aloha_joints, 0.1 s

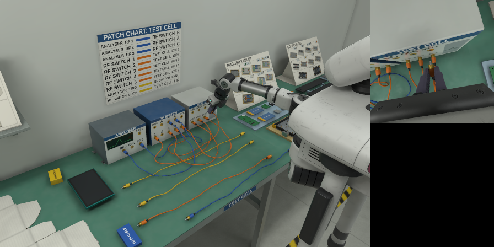R joints 59 95 -90 77 88 -67 19, 903 -212 912, 43 0 -91, 1 -100 0, 13. Torso joints 587. Base. Camera -65 755 1666, 66 -54 -52, -62 -78 2
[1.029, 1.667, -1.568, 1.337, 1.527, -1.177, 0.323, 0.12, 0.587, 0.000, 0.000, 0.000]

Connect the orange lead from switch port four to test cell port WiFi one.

[0.994, 1.660, -1.563, 1.267, 1.532, -1.182, 0.287, 0.00, 0.587, 0.000, 0.000, 0.000]
